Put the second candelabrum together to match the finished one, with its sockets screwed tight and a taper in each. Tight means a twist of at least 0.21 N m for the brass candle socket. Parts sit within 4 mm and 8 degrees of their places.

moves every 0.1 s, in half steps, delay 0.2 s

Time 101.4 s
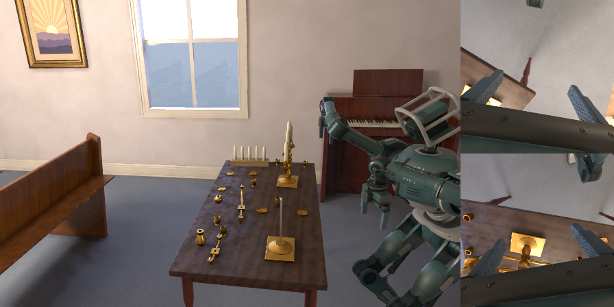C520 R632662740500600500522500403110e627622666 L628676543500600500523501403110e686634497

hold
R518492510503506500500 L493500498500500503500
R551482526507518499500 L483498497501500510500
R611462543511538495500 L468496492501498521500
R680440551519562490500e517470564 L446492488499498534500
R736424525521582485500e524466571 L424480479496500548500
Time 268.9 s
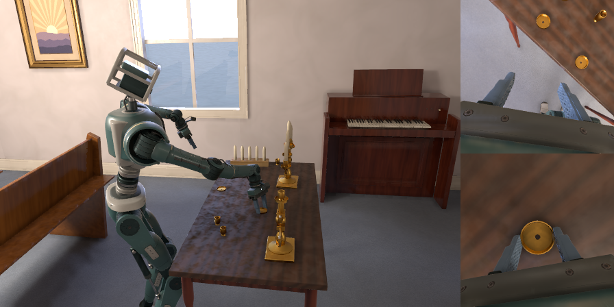C520 R537730664520597483436500423054e477651622 L440674771539591514533500406073e346613777

R496460473500494500500
R491452445500494500500
R484456421500494503500
R480462408500494503500
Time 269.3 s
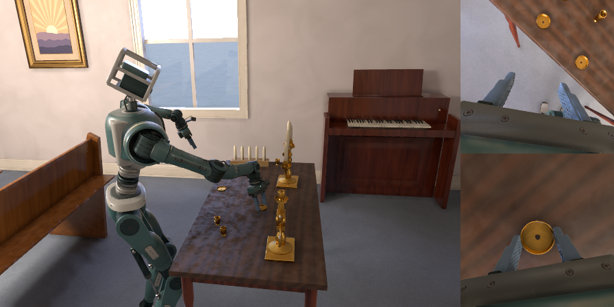C520 R535721656521596485439501420054e481651608 L440674771540591514533500406073e346613777

R479466403
R480468402500496500500e489494391
R480468402499494501500
R480466402499494501500
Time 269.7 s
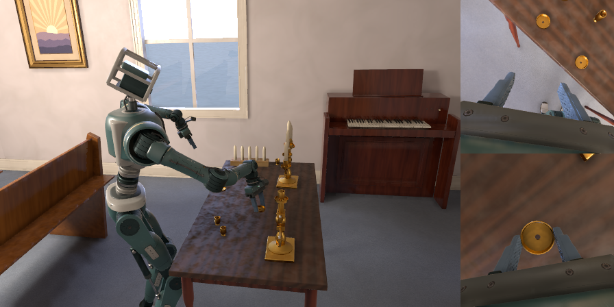C520 R531713635522597485443501418054e481650583 L440674771540591514533500406073e346612777

R480466405499496501500
R482468404500496503500
R482468404501494501500
R479466403500494500500
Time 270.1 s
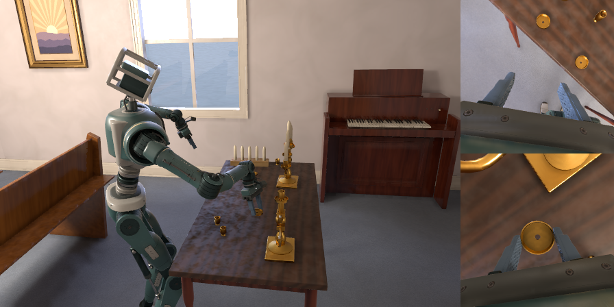C520 R527706617522597486445500416054e476645561 L440674771540591514533500406073e346612777

R479466403499496501500
R480468405499496501500
R482468404500494500500
R483466405501494501500
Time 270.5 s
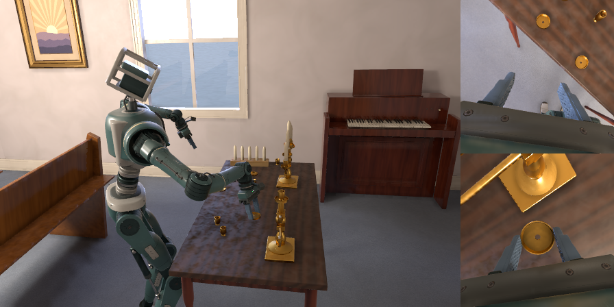C520 R522699595522597486449500414054e466635543 L440674771540591514533500406073e346612777

R483466405500496503500
R489466405500496500500
R499468404500494500500
R510468404500494500500
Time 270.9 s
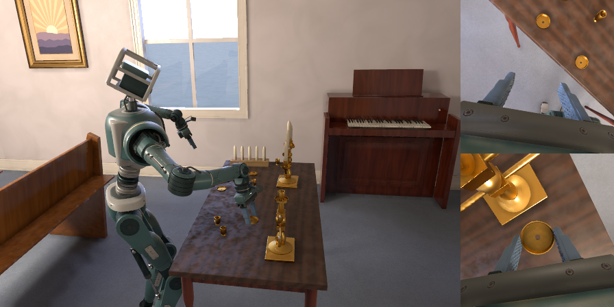C520 R518691574523597488452500412054e453623530 L440674771540591514533500406073e346612777

R528470409500496500500
R541472413499496501500
R552476422499496501500
R555480433
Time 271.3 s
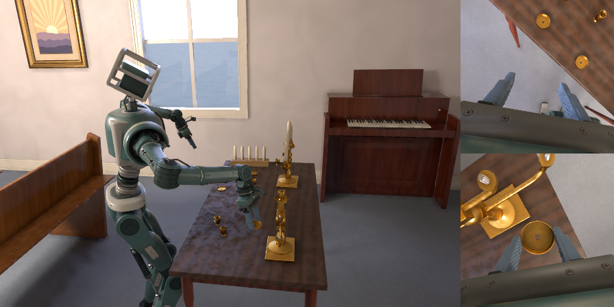C520 R525684552523597489456500410054e446616526 L440674771540591514533500406073e346612777

R542486454499498499500
R527492474
R514496489
R506498497500500500500
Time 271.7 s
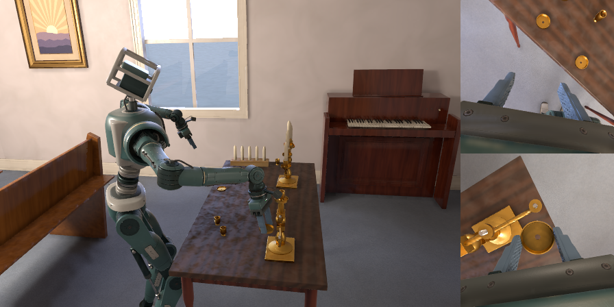C520 R533681543523597489458500409054e449618528 L440674771540591514533500406073e346612777

hold
hold
R507502496
R519502488
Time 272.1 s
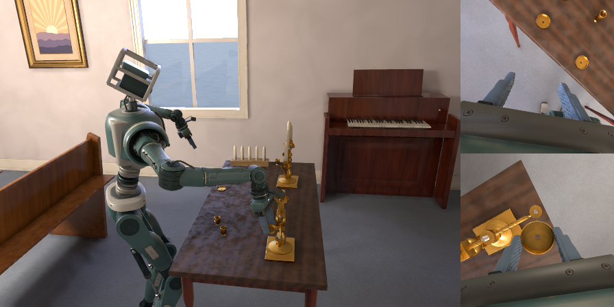C520 R533681542523597489458500409054e449618528 L440674771539591514533500406073e346612777

R534502481
R541504477
R533510482
R520512489
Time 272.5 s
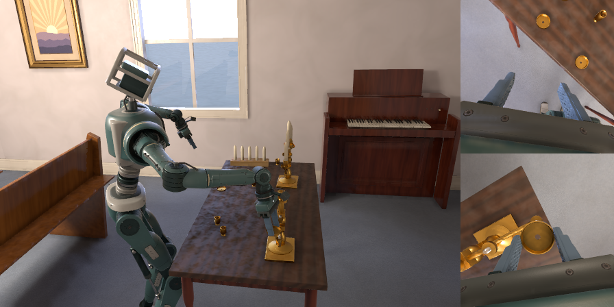C520 R541682538523597489458500409054e454622531 L440674771539591514533500406073e346612777

R509508494
hold
hold
hold
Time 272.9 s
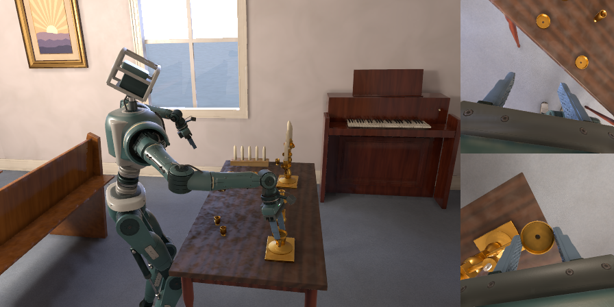C520 R542683537523597489458500409054e456623532 L440674771539591514533500406073e346612777

R500500500
hold
R500504500
R500506500
R500510500
R500510500
R501510501
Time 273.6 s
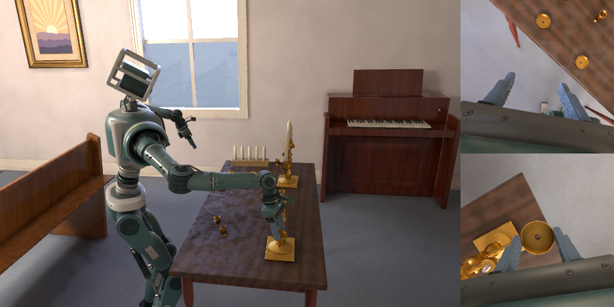C520 R542684537523597489457500409054e456624533 L440674771539591514533500406073e346612777

R501508501
R500506500
hold
hold
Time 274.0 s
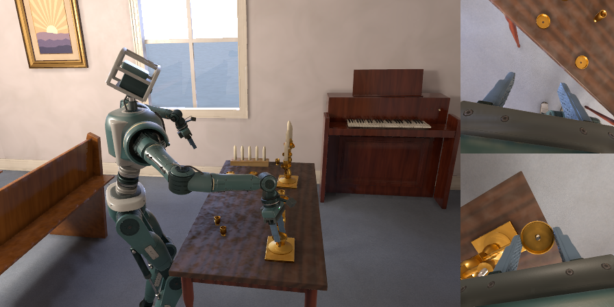C520 R543687537523597489457500410054e456624533 L440674771539591514533500406073e346612777

R500502500501500501519
hold
hold
hold
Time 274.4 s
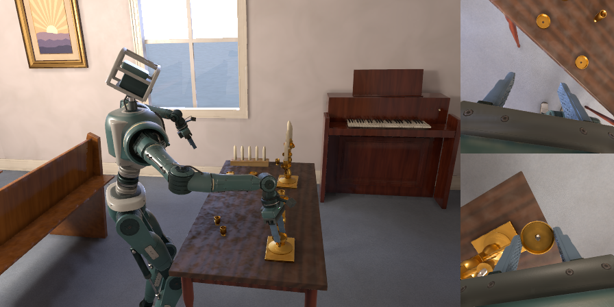C520 R543687537523597489457500410067e456624533 L440674771539591514533500406073e346612777

hold
hold
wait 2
R493498504500498500500
R481492510500492500500
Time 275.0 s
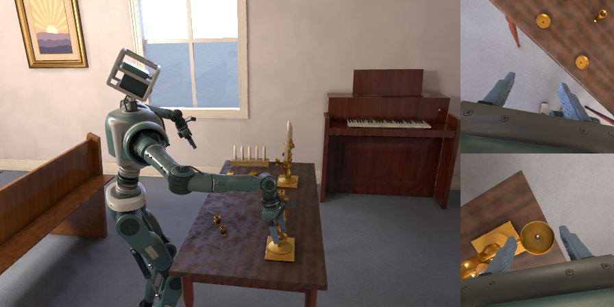C520 R542687537523597489458500409073e456624533 L440674771539591514533500406073e346612777

R466490522500486503500
R447496543503478506500
R437512564503470509500
R437528578503468509500
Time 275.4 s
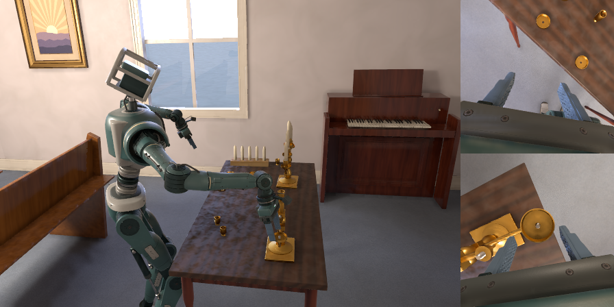C520 R535685543522597492467500405073e452621529 L440674771539591514533500406073e346612777

R439538584503468509500
R441540585503468509500
R441538585503468509500
R439540587501468510500
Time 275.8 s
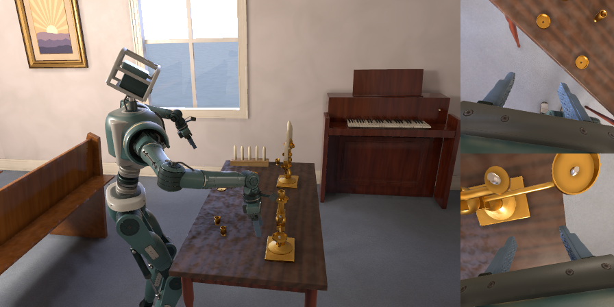C520 R522693561517598498491500400073e449619528 L440674771539591514533500406073e346612777

R441540585500468508500
R441538585500468508500e518524513
R439540584500468508500e524528519
R442538584498466507500e527532522
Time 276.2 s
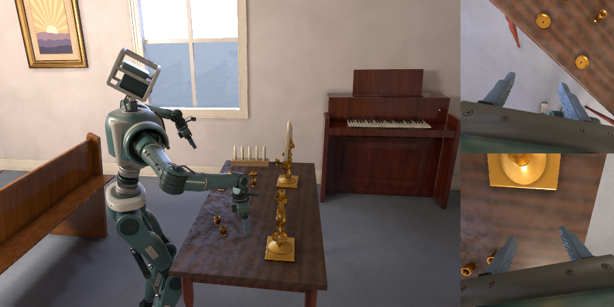C520 R507703582510599502519500402073e452624530 L440674771539591514533500406073e346612777

R441538583498466507500
R441538583498468507500
R444538580497470508500
R447534574497472508500
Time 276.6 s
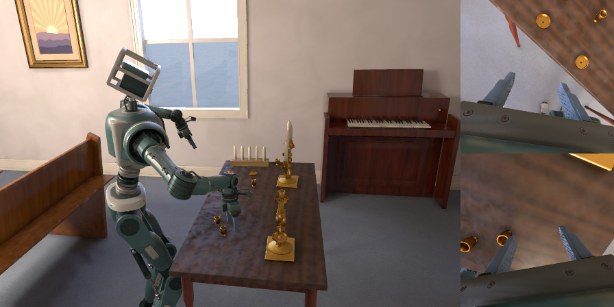C520 R496710598505600502540500409073e458633536 L440674771539591514533500406073e346612777

R457528562497476506500
R470520543497482503500
R483512525499490501500
R493504510
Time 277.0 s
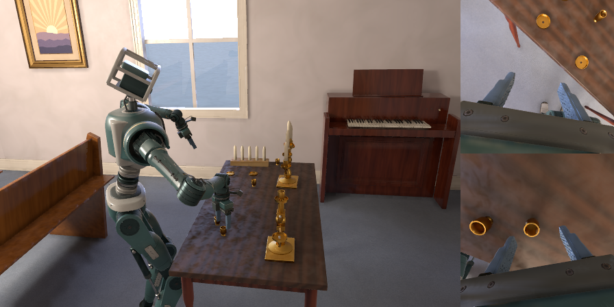C520 R486717613500600500557500418073e463642544 L440674771539591514533500406073e346612777

hold
R500500500
hold
R503504500500500500474
R506514497
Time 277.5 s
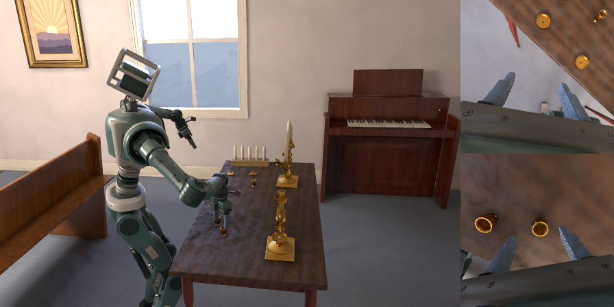C520 R486717613500600500557500418073e464643545 L440674771539591514533500406073e346612777

R507526496
R507534496503500500500
R506534497
R503528500
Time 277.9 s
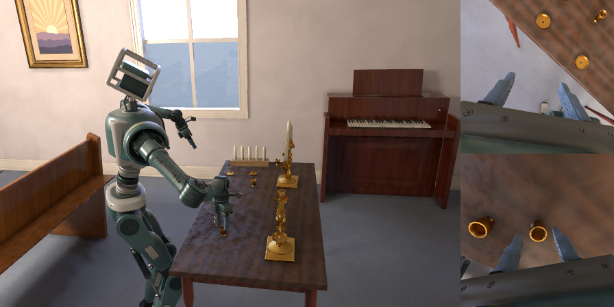C520 R487723612500600501557501418047e463645546 L440674771539591514533500406073e346612777

R501518501
hold
hold
hold
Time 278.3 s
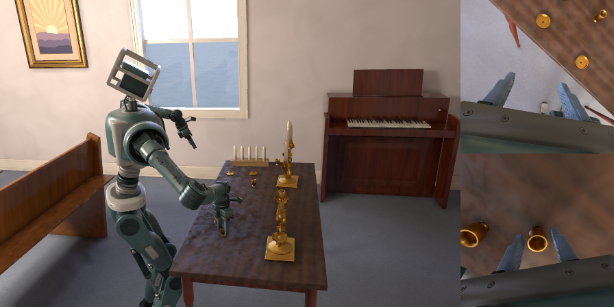C520 R487727613500600501558501418047e463646546 L440674771539591514533500406073e346612777

R500500500500502500460
R500500500500500500460
R500500500500500500460
R500500500500500500467
hold
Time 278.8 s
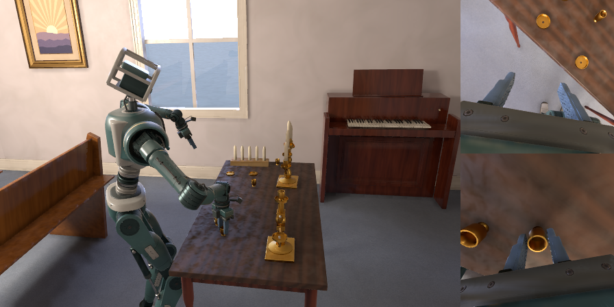C520 R487727613500600501557501418030e463646546 L440674771539591514533500406073e346612777

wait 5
R500492497
R503480494499498499500
R510462479499492499500
R519448454500482500500
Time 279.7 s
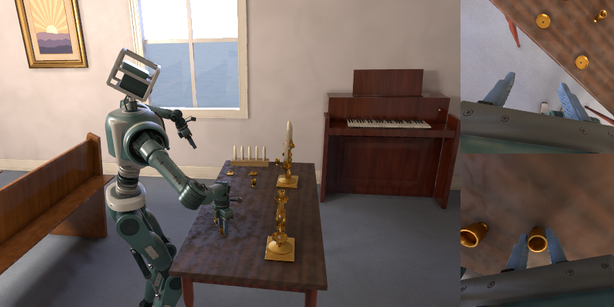C520 R488725612500600500558500418029e463645546 L440674771539591514533500406073e346612777

R527440433501474501500
R529436424499470501500
R534434423499470501500
R539436423499470501500
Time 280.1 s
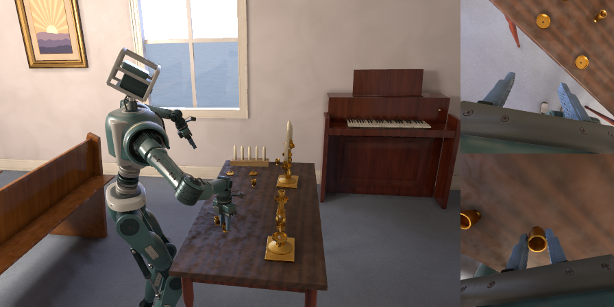C520 R492714601500600501569500428029e459633537 L440674771540591514533500406073e346612777

R546440422500470500500
R551446423500470500500
R555450422500472500500
R559452423500472500500
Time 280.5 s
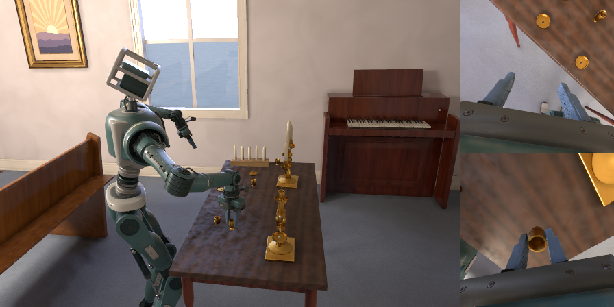C520 R501700584500600500584500446029e452623530 L440674771540591514533500406073e346612777

R561454425500472500500
R565454426500472500500
R565454426499472501500
R565456426497472500500
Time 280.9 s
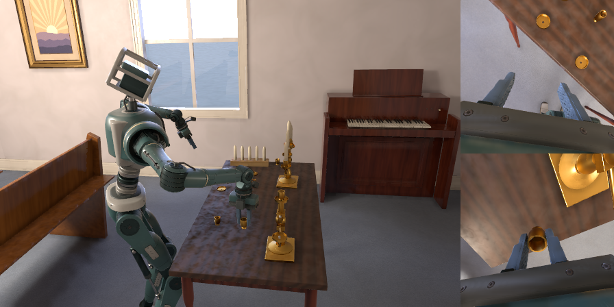C520 R516688565500600501594500467029e451620529 L440674771540591514533500406073e346612777

R565456426499472499500
R565456423499472499500
R565462426500470500500
R563468430500470500500e549502536
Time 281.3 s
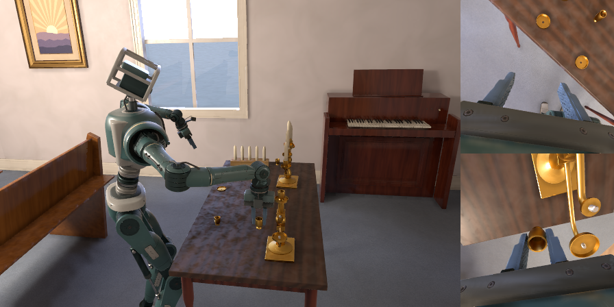C520 R528679550500600500599500485029e456622532 L440674771540591514533500406073e346612777

R549484444499474499500
R529502467497482497500
R513512485497488500500
hold
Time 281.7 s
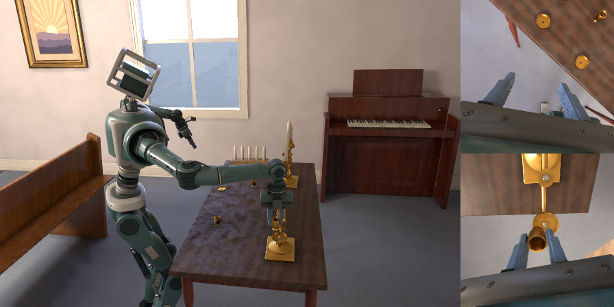C520 R539674536500600501600500505029e465622539 L440674771539591514533500406073e346612777

R501502499
R500500500
hold
R501504504
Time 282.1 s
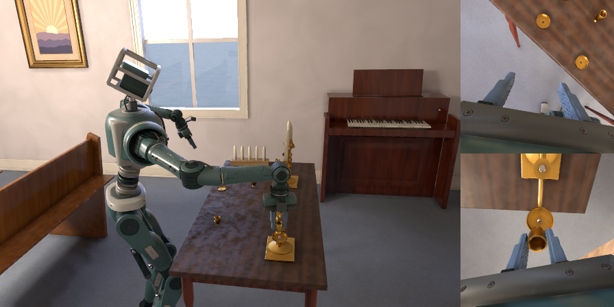C520 R540676535500600500600500508029e466623540 L440674771539591514533500406073e346612777

R507512510
R510520513
R507524510
R503518506
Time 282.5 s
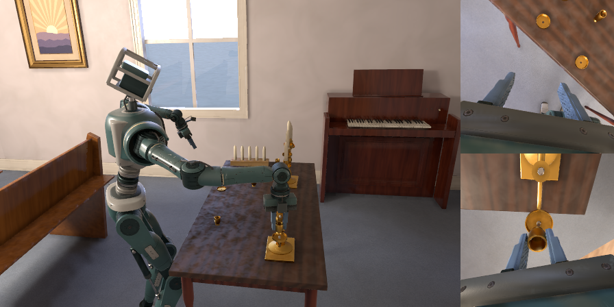C520 R541678536500600500600500508029e467624541 L440674771539591514533500406073e346612777

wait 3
R500500500
R500500503
R500502503
R500506500
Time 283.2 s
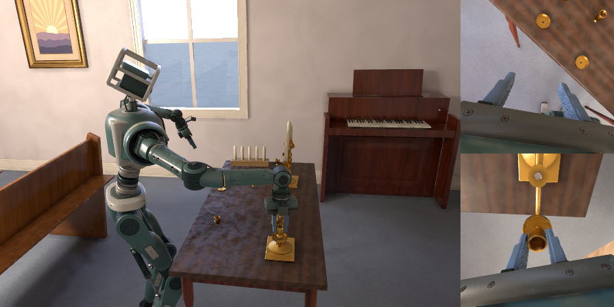C520 R542681537500600500600500508029e467625541 L440674771539591514533500406073e346612777

R500506500
R500508500
hold
R501502501
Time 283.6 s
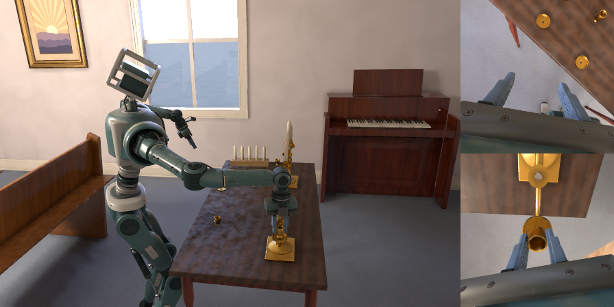C520 R542682537500600500600501508029e467625542 L440674771539591514533500406073e346612777

hold
hold
R501502501500526500500
R501502501500558500500
R501502501499582499500
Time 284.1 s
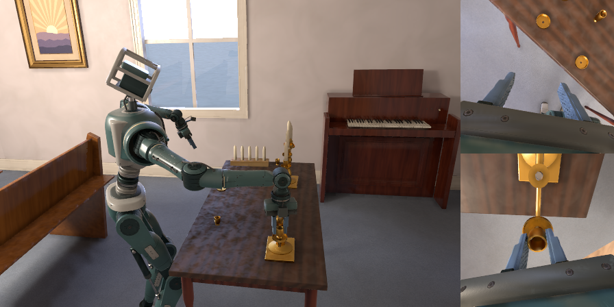C520 R542682537500600500600500500029e467625541 L440674771540591514533500406073e346612777

R501502501499600499500
R501502501499608499500
R501502501499610499500
R501502501499610499500
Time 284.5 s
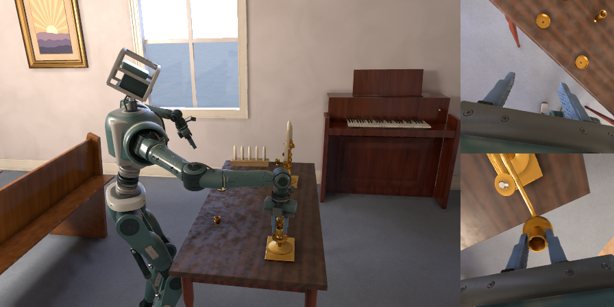C520 R542682537500600500576500435029e467625542 L440674771540591514533500406073e346612777

R501502501497608500500
R500502503497608500500
R500502503497610500500
R500502503497610500500
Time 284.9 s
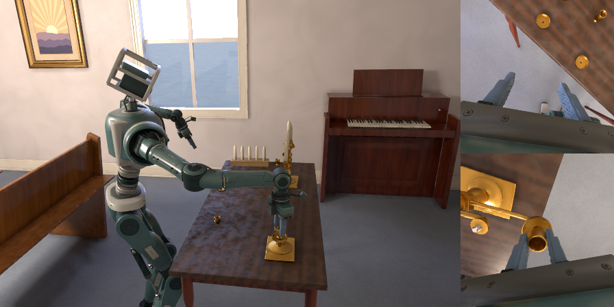C520 R542682537500600500503500400029e467626542 L440674771540591514533500406073e346612777

R500502503497608500500
R500502503497608500500
R500502503497608500500
R500502503496608501500
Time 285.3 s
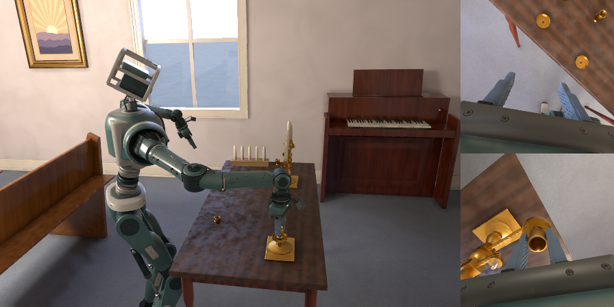C520 R542682537501600501428501430029e467627542 L440674771540591514533500406073e346612777

R500502503496610501500
R500502503496610501500
R500502503497608503500
R501502504499608501500
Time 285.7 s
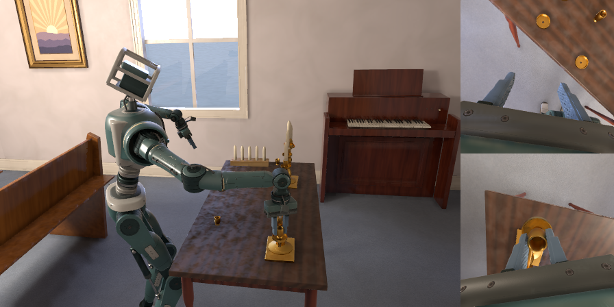C520 R542682537501600501400501506029e467627541 L440674771540591514533500406073e346612777

R501502504499608501500
R501502504499600501500
R501502504499592501500
R501502504499580501500
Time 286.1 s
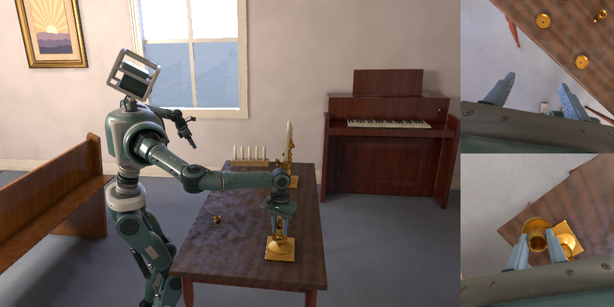C520 R542682537501600500429500570029e466628541 L440674771540591514533500406073e346612777

R503502503499564501500
R503502503499536501500
R503502503499512501500
hold
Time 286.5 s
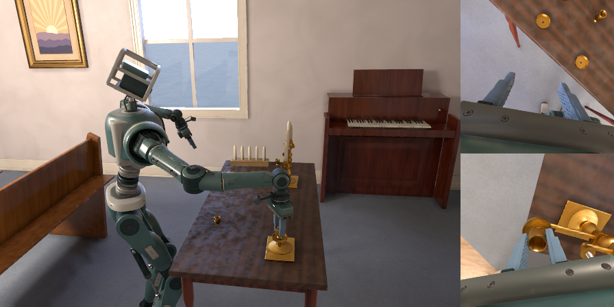C520 R542682537501600500475500597029e467628542 L440674771540591514533500406073e346612777

hold
R503502503499498501510
R504502501499494501500
R501502499499472501500
